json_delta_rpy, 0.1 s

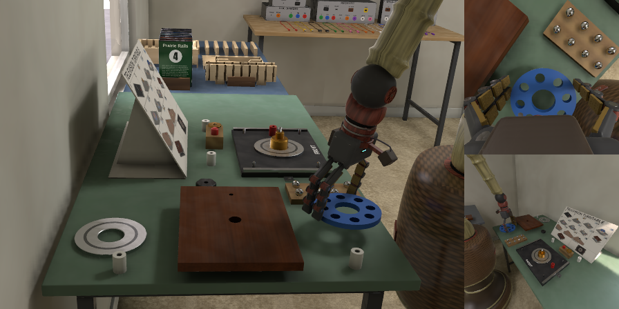R 348 145 48, 18 -9 -98, -49 -87 -1, 131. Base. Camera 302 1187 577, 23 -89 -38, -96 -27 4

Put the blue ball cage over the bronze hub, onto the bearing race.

{"arm": {"position": {"x": 12.0, "y": -19.2, "z": 3.5}, "grip": 0.92}}
